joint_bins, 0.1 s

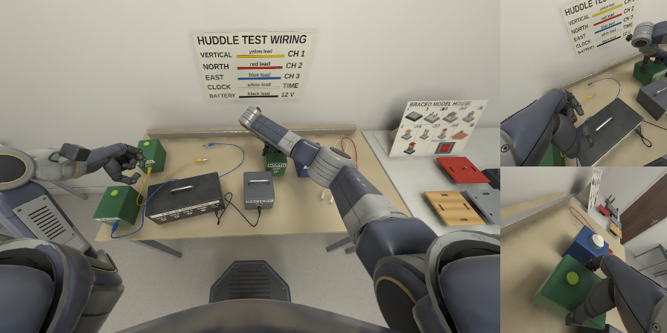R joints -3 67 -69 40 30 -107 125, 596 -125 117, -1 0 -100, 2 -100 0, 86, tips 16 -6 125, 24 96 125, 7 95 126, -9 41 57, -21 40 52. L joints 71 39 -30 124 65 -114 16, 375 298 307, 0 -35 -94, -100 0 0, 9, tips 18 -30 106, 18 -64 108, 6 -43 74, -10 -40 66, -22 -39 60. Torso joints 668. Base. Camera 111 -1 699, 58 -1 -81, -2 -100 0

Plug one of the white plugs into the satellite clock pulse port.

128 128 128 129 128 128 128 191 128 128 128 128 128 128 128 128 128 128 128 128 128 128 128 128 128 128 128 128 128 128 24 128 128 128 128 128 128 128 128 128 128 128 128 128 128 128 128 128 128 128
